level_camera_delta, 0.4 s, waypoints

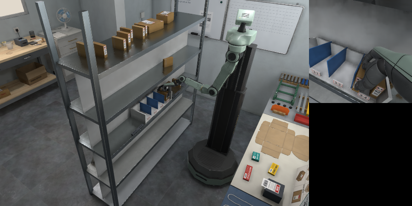R 112 1318 1992, -34 90 -27, -84 -16 52, 62, tips 10 14 150, 27 50 77, 5 140 148, -13 45 71. Base. Camera 1440, 0 58 81, 100 -1 0

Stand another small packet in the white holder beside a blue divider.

R474518518501500500486t500512500i500499501m501490503r500500501 B500500500
